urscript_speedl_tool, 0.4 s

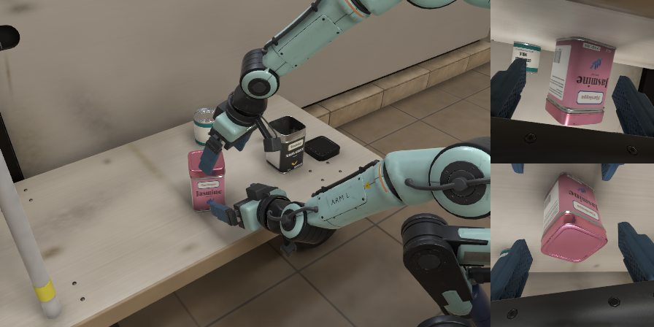R -45 540 763, -32 92 24, -60 0 -80, 94. L -17 637 735, -53 41 74, -81 0 -59, 94. Camera 942, 0 59 81, 100 0 0

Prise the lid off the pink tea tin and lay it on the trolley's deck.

speedl(in_tool([-0.047, -0.020, -0.004, -0.27, -0.01, -0.63]), a=5) # right
rq_move(1) # right
speedl(in_tool([0.000, 0.000, 0.000, 0.00, 0.00, 0.00]), a=5) # left
rq_move(0) # left
